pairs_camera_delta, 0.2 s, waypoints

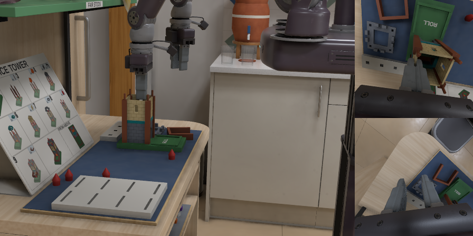R 5 -172 1729, -3 97 25, 63 21 -75, 32. L -105 -67 1539, -2 97 24, -13 24 -96, 3. Base. Camera 467, 2 -97 -25

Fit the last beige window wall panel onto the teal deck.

R: position x=+0 y=+0 z=+0 | L: position x=+1 y=+2 z=+0 rotation rx=+0.1 ry=+0.0 rz=+0.1 grip=-3 | base forward=+0 left=+0 turn_left=+0.0
